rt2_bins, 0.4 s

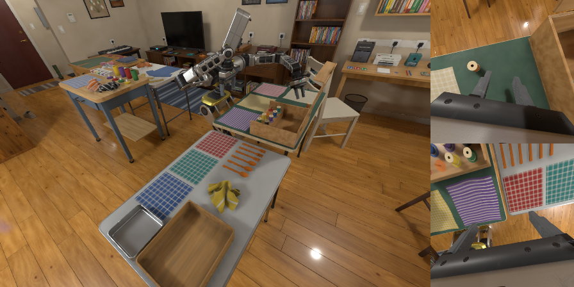R 282 -336 282, 0 0 -100, 5 -100 0, 110. L 578 168 109, 46 -20 -87, -41 -91 0, 46. Base. Camera 899 -1179 728, -52 57 -63, 78 63 -7

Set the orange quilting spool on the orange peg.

0 128 128 128 128 128 128 0 151 177 97 128 128 129 147 128 128 128
